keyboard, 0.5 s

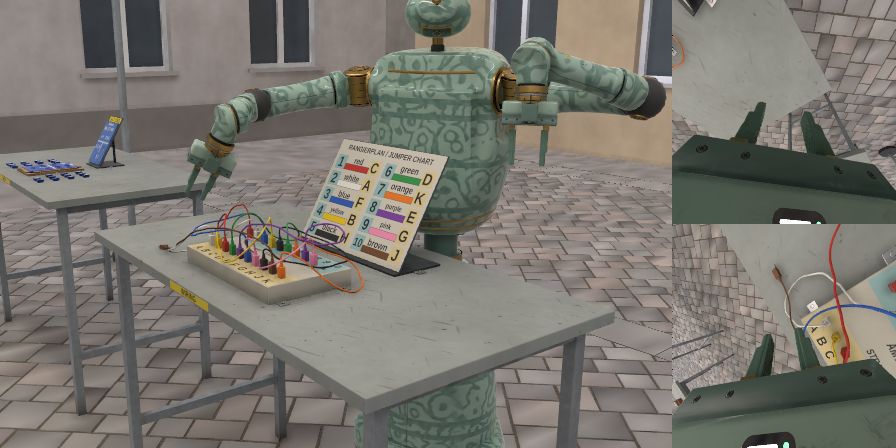R -349 366 1799, -47 87 12, 87 44 22, 30. L 399 249 1539, -5 99 -16, 97 1 -25, 50. Base. Camera 1395, 0 24 97, 100 1 0

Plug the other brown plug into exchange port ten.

R> a83 f46 w76 i22 q19 l4 z3
